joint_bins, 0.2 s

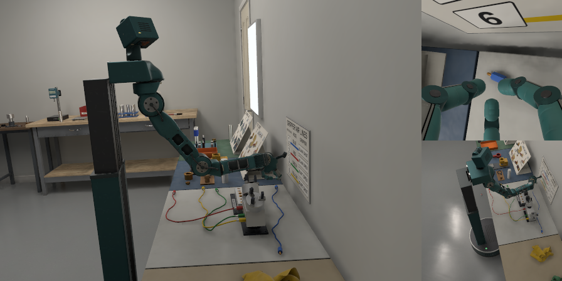R joints -5 28 67 73 -51 100, 658 199 79, 42 49 -77, -40 -66 -64, 19, tips 0 -18 152, 15 9 152, -15 9 153. Torso joints 674. Base. Camera 158 -1512 646, 10 97 -20, 99 -12 -6

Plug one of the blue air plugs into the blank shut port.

128 128 128 128 128 129 32 128 128 128 128 128 128 128 128 128 113 128 128 128
